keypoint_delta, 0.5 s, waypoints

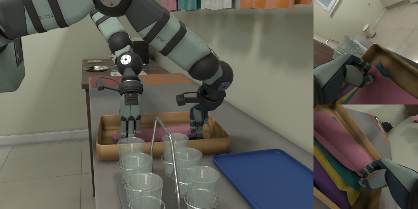R 111 311 748, 1 100 -1, -14 1 99, 12, tips 14 30 104, 20 57 105, 6 52 106, -8 35 51. L -75 309 704, -1 100 -1, -14 1 99, 16, tips 13 -24 104, 21 -52 106, 6 -53 105, -8 -34 54. Base. Camera 342, 0 29 96, 100 0 0

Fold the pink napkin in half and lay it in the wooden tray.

R502492488502500486498500514t499490501i500502500m499507500r500499504 L501492488501500510503500490t500505500i500494500m500494500r500500501 B500500500
